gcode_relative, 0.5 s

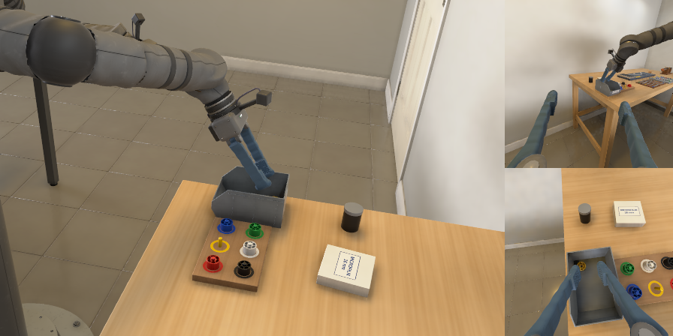R 715 -121 85, 55 -15 -82, -15 -99 8, 34. L 474 247 154, 75 -66 -7, -66 -74 -12, 124. Camera 661 -1083 690, 3 85 -52, 100 2 8

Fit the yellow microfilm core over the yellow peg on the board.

T1 G91 G1 X18.0 Y-5.1 Z-33.9 A0.0 B0.0 C0.0 S29.5
T2 G91 G1 X0.0 Y-0.1 Z0.0
